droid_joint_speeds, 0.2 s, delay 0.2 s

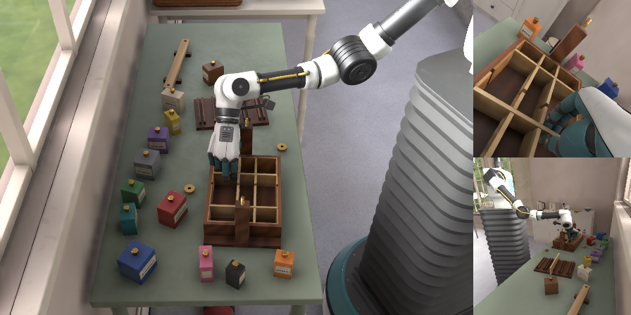R joints 37 11 56 47 -76 -70, 574 -228 53, 4 6 -100, 51 86 7, 1, tips 15 40 125, 23 55 125, 6 56 125, -10 42 56, -22 42 51. Torso joints 427. Base. Camera 951 629 1030, -30 -65 -70, -91 42 0

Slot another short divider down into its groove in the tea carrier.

[-0.01, 0.00, 0.02, 0.00, 0.00, 0.01, 0.83, -0.001, -0.042, 0.002, 0.000, 0.037, 0.001, 0.000, 0.037, 0.001, 0.002, -0.003, 0.008, 0.000, 0.000, 0.000, 0.000, 0.000, 0.000, 0.00]
